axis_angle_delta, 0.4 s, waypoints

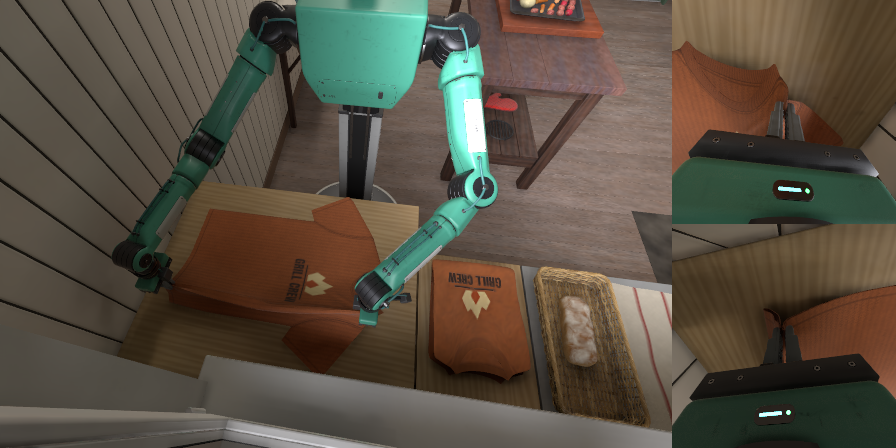R 703 -512 887, 0 1 -100, -100 -1 0, 6. L 701 115 887, 0 -1 -100, 100 0 0, 4. Base. Camera 980 77 1871, -50 -9 -86, -16 99 -1

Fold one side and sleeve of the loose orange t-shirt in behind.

right position: 0.0 0.0 4.0; rotation: -0.56 0.06 -0.83 0.1; gripper: 0.4
left position: 0.0 0.0 4.0; rotation: 0.38 -0.87 0.31 0.1; gripper: 0.3
